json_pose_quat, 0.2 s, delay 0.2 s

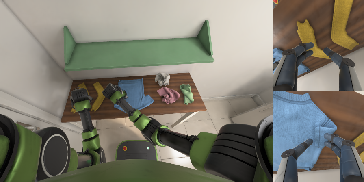R 476 139 848, 9 19 -98, -38 91 14, 29, tips 0 -24 145, 12 22 147, -12 22 147. L 470 376 912, 26 2 -97, 56 82 16, 26, tips 0 22 145, 12 -21 146, -12 -21 146. Base. Camera 101 2 1612, 52 0 -85, 0 -100 0
{"right": {"position": [0.476, 0.139, 0.848], "rotation": [0.063, -0.190, 0.976, 0.083], "gripper": 0.029, "thumb": [0.000, -0.024, 0.145], "index": [0.012, 0.022, 0.147], "middle": [-0.012, 0.022, 0.147]}, "left": {"position": [0.470, 0.376, 0.912], "rotation": [0.121, 0.300, 0.945, 0.048], "gripper": 0.026, "thumb": [0.000, 0.022, 0.145], "index": [0.012, -0.021, 0.146], "middle": [-0.012, -0.021, 0.146]}, "base": [0.000, 0.000, 0.000]}

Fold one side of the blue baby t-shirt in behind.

{"right": {"position": [0.476, 0.141, 0.839], "thumb": [0.000, -0.024, 0.146], "index": [0.012, 0.023, 0.147]}, "left": {"middle": [-0.012, -0.022, 0.146]}}
